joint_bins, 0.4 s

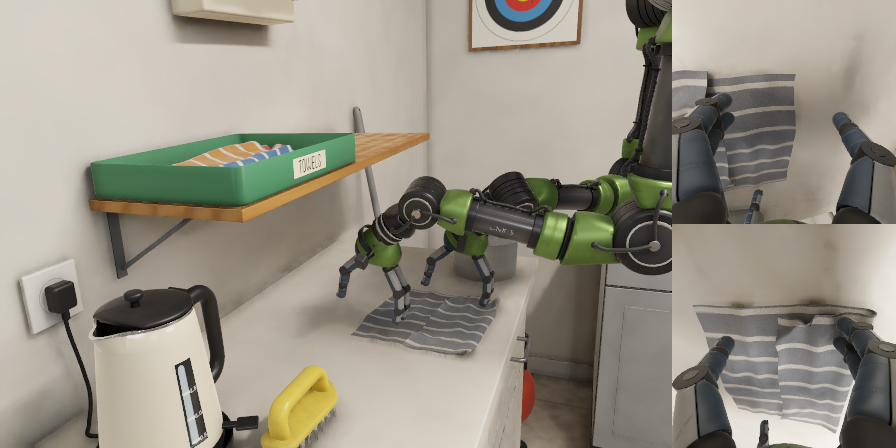R joints -49 -1 99 -40 -66 -125, 440 64 32, 19 0 -98, -98 1 -19, 112, tips 0 -66 146, 12 64 147, -12 63 147. L joints 6 -2 105 12 -53 165, 557 249 59, 19 -2 -98, 98 -11 19, 111, tips 0 65 146, 12 -64 147, -12 -64 147. Torso joints 760. Base. Camera 162 1137 482, 44 -86 -26, -89 -45 -5

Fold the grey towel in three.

129 129 135 131 122 121 162 128 140 128 128 117 128 128 116 128 128 130 126 127 124 131 162 128 116 128 128 139 128 128 139 128 128 128 128 128
